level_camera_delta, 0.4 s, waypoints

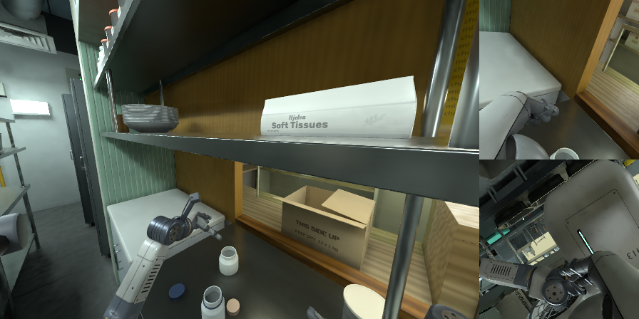R 102 313 157, -94 -20 29, -34 27 -90, 96, tips 15 -12 123, 21 106 124, 4 106 125, -13 107 122, -28 104 102. L -99 352 538, 67 63 40, 47 5 -88, 96, tips 15 12 123, 21 -106 124, 4 -106 125, -13 -107 122, -28 -104 102. Head 45 10. Camera 642, 0 18 98, 100 0 0

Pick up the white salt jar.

R509495520422513534500t500500500 L509528533499502515500 E500500
